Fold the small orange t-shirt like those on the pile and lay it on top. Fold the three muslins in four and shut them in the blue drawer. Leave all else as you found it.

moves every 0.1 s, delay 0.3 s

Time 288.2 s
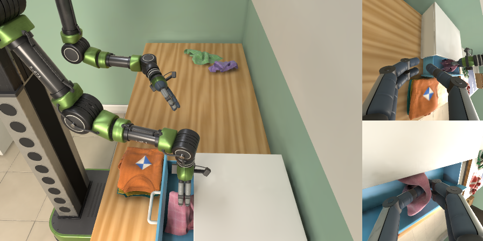C542 R502715377495585448497448415000t500496641i512508645m488508645e422646415 L494690477555563445491439421013t500516645i512485647m488485647e381655538

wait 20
R499498501501500499500
R499496503503500499500
R498493505506500499500
R498490508509500499500
R498489509512499498500
R498488510514499498500
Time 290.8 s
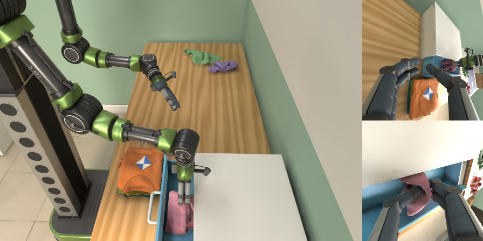C542 R502715378495586450497450414000t500496641i512508645m488508645e422646415 L494690477555563445491439421013t500516645i512485647m488485647e381655538

R498489510515499498500
R498489510515500498500
R499490510515500499500
R499490509514500499500
R499492508514500499500
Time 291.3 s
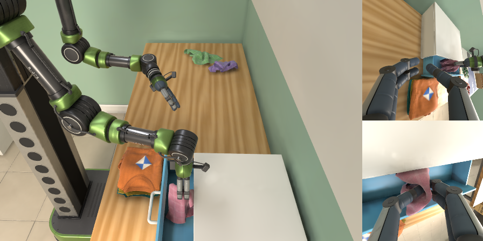C542 R502711382498594466496466406000t500496641i512508645m488508645e421646413 L494690477555563445491439421013t500516645i512485647m488485647e381655538

R499493507513500499500
R499495505510500500500
R500496504507500500500
R499498503504500500500
hold
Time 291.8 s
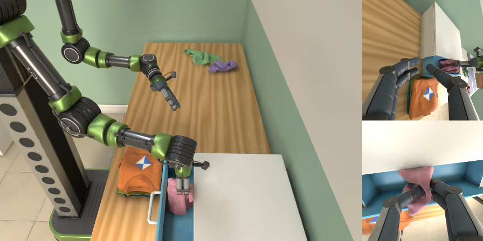C542 R502708386500599485496485401000t500496641i512508645m488508645e421645410 L494690477555563445491439421013t500516645i512485647m488485647e381655538

R499499501
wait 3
R499499502 L499499501
R498499503 L498499502 B501498500
R498499504 L498499504 B501497500
R497499505 L497499505 B502496500
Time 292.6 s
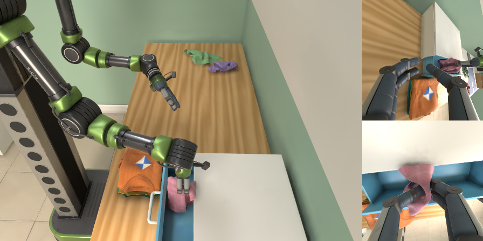C542 R502707387500600490496490401000t500496641i512508645m488508645e422645409 L494690477555563445491439421013t500516645i512485647m488485647e381655538

R497499506 L497499507 B502495500
R496499508 L496499508 B503493500
R495500510 L496500510 B503492500
R495500511 L495500511 B503491500
R494500513 L494500512 B504491500
